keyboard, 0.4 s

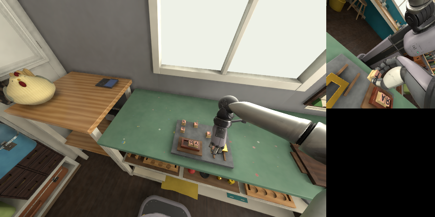R 228 468 209, 1 100 0, -37 0 -93, 17, tips 13 24 104, 20 54 105, 5 54 105, -8 35 48. Base. Camera 574, 0 72 70, 100 0 0

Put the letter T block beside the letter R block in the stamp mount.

> a34 w16 q2 x15
